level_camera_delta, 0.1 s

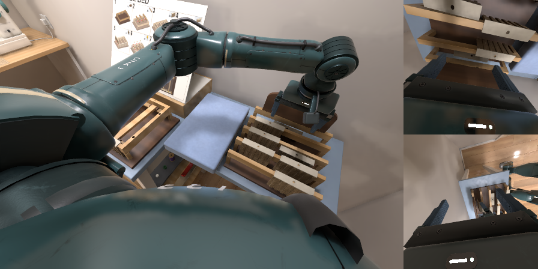R 490 115 233, 1 100 0, -52 0 -86, 110. L 277 349 334, 14 97 19, -82 1 58, 107. Base. Head 31 52. Camera 465, 0 78 62, 100 0 0

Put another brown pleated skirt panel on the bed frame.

R500500500 L500507501500500499500 B500500500
